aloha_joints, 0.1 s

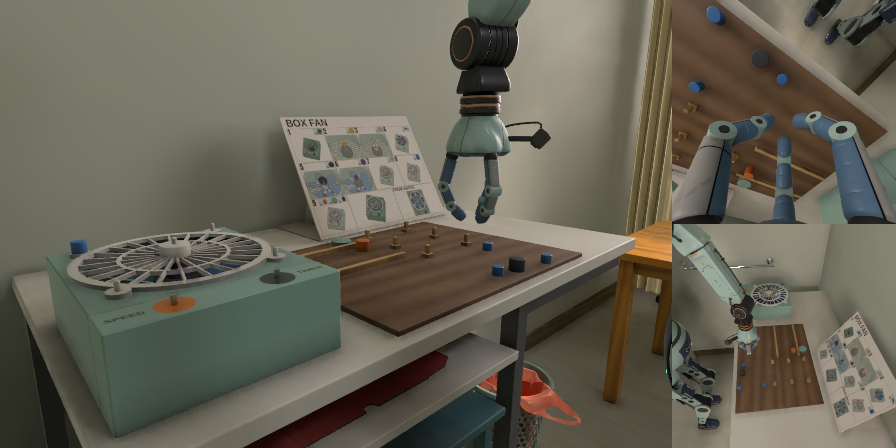R joints 14 27 120 5 29 -112, 398 -100 110, -1 2 -100, -7 100 2, 24, tips 0 -20 147, 18 10 146, -17 10 147. Torso joints 305. Base. Camera -21 526 255, 76 -62 -22, -63 -77 -2
[0.247, 0.469, 2.091, 0.079, 0.500, -1.956, 0.17, 0.000, -0.020, 0.147, 0.018, 0.010, 0.146, -0.017, 0.010, 0.147, 0.305, 0.000, 0.000, 0.000]

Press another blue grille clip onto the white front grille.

[0.384, 0.490, 2.102, 0.087, 0.467, -2.093, 0.17, 0.000, -0.020, 0.147, 0.018, 0.010, 0.146, -0.017, 0.011, 0.146, 0.305, 0.000, 0.000, 0.000]
